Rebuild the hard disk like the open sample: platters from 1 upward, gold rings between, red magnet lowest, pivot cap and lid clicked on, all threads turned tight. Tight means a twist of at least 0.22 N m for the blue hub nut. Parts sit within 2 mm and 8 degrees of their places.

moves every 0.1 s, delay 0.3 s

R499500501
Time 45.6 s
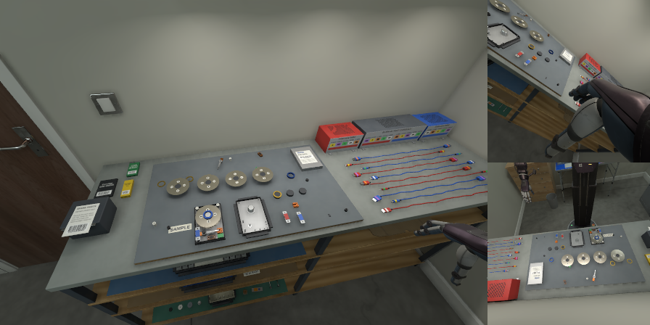C542 R602606294500600500496500600081t513490603i518589604m503590605r489590602l476588586e609537209

hold
R498499500
R498499500e499504498
Re498508497
R499499501e498511496
Re498512496
Re497513496
Re497515496
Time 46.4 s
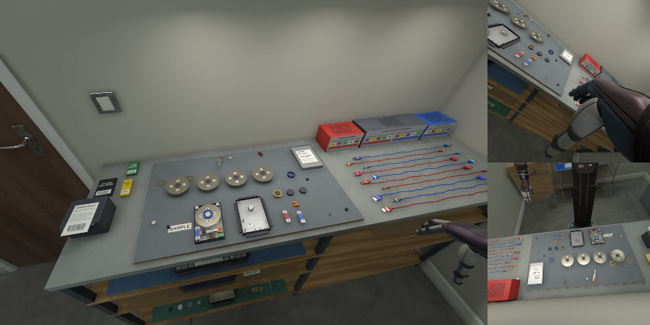C542 R602603294500600500496500600081t513490603i518589604m503590605r489590602l476588586e609536208

Re497517495
Re497518496
Re498519496
Re498518497
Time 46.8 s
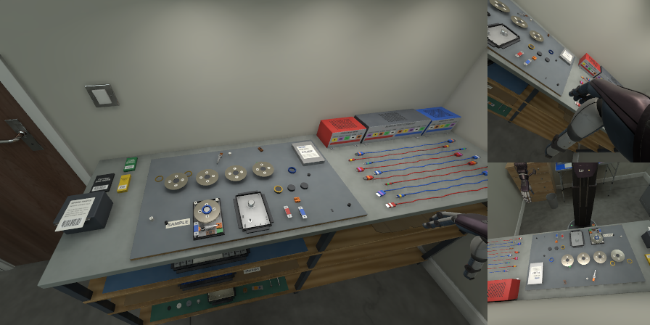C542 R602595294500600500496500600081t513490603i518589604m503590605r489590602l476588586e607535206

Re498519497
Re499521498
Re499519499
Re499517499
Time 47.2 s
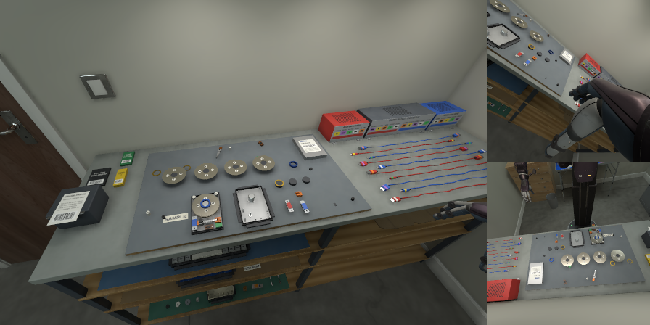C542 R602586294500600500496500600081t513490603i518589604m503590605r489590602l476588586e606534205

Re500516500
R499501501e500514500
Re500511500
Re500509500
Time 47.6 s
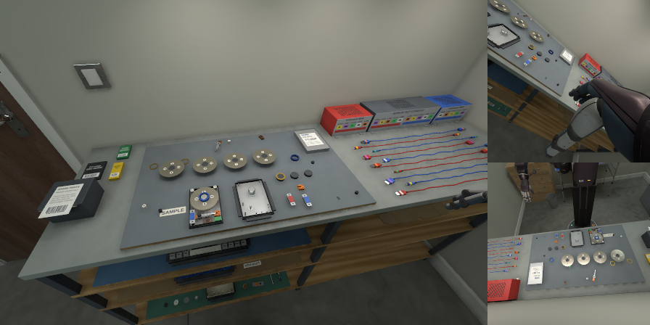C542 R602577294500600500496500600081t513490603i518589604m503590605r489590602l476588586e606533204

hold
Re500504500
hold
hold
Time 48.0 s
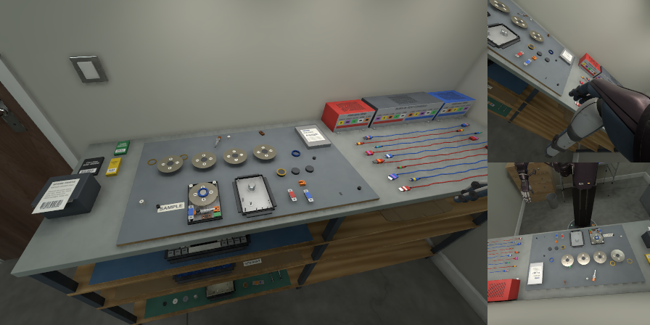C542 R602573294500600500496500600081t513490603i518589604m503590605r489590602l476588586e606532204

hold
hold
B502503502
B508512506
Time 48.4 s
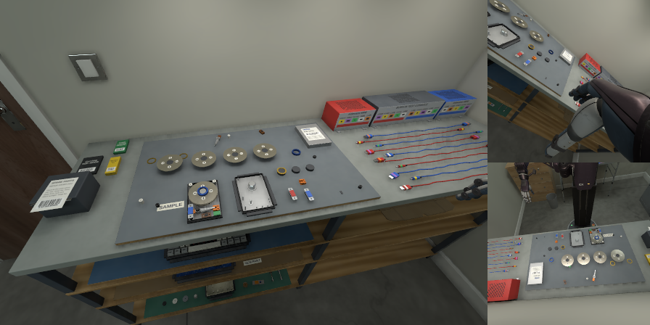C542 R602572294500600500496500600081t513490603i518589604m503590605r489590602l476588586e606532204

B515524512
B522535518
B527543523
B530548525
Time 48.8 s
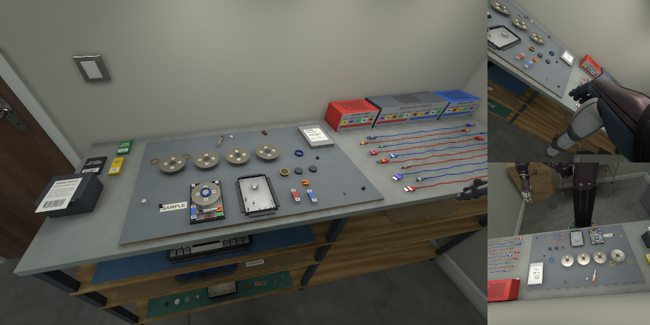C542 R601573294499600501496499600081t513490603i518589604m503590605r489590602l476588586e604532206

B530549525
B528545523
B524538519
B517527514
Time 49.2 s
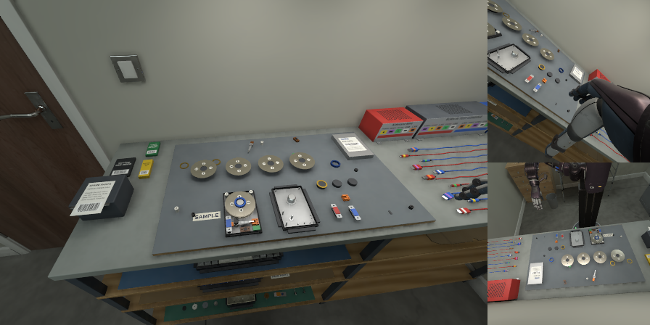C542 R601572294500600500496500600081t513490603i518589604m503590605r489590602l476588586e606532204

B509515508
hold
hold
hold
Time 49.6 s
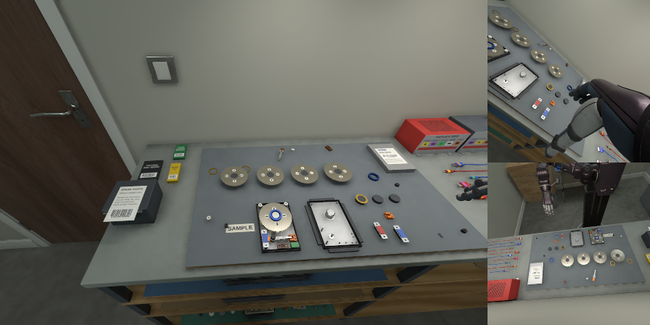C542 R602572293500600500496500600081t513490603i518589604m503590605r489590602l476588586e607532203

hold
hold
hold
hold
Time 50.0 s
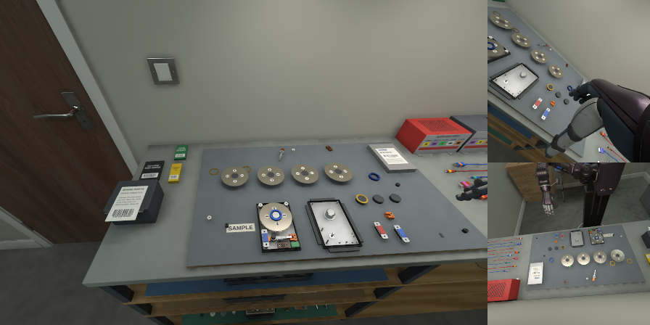C542 R602572294500600500496500600081t513490603i518589604m503590605r489590602l476588586e606532204

hold
hold
Ri499500500m500490501r500495501l500499500
Ri497500500m500463490r500472498l501485506
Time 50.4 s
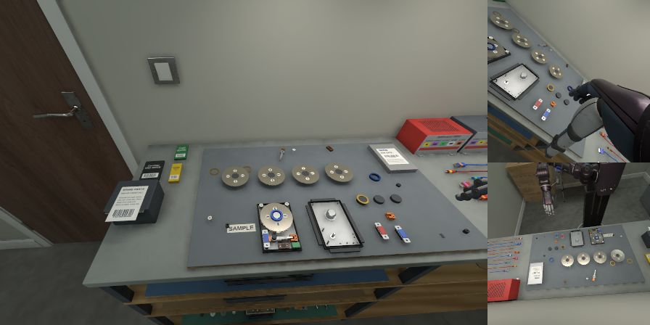C542 R602572294500600500496500600081t513490603i518589604m503590605r489590602l476588586e606532204

Ri496500500m501450470r501448478l504459500
Ri496500500m502461461r502452460l506447479
Rm502481469r501472457l504461462
Rl502484466
Rm500498494r501499492
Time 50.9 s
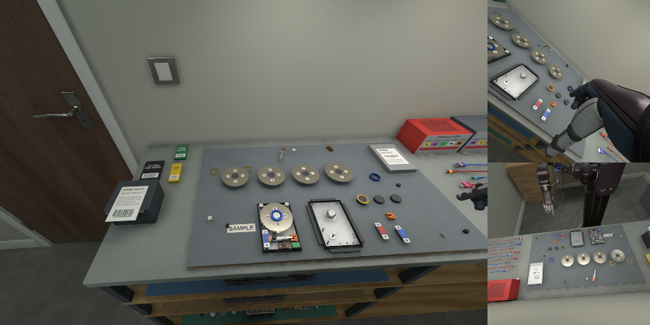C542 R602572294500600500496500600065t513490603i515589604m504546588r491550593l479560591e606532204

Rm500500496r500500498
Rr500500498l501500498
R499502504500499501500r500500498
R499505511501499503500r500500498l500500498e507510509
